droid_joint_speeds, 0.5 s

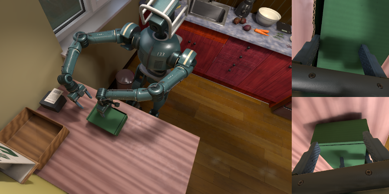R joints 90 48 -99 76 117 -73 -73, 535 -232 128, -4 43 -90, -100 -9 0, 80. L joints 91 -9 -105 56 99 -78 -22, 502 -90 98, 1 0 -100, 100 9 1, 72. Torso joints 445. Base. Camera 797 298 1047, -49 -20 -85, -52 85 9

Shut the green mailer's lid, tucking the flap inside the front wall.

[0.00, 0.00, 0.00, 0.01, 0.00, 0.00, 0.00, 0.27, -0.01, -0.02, 0.01, -0.05, 0.02, -0.03, -0.03, 0.31, 0.000, 0.000, 0.000, 0.000]
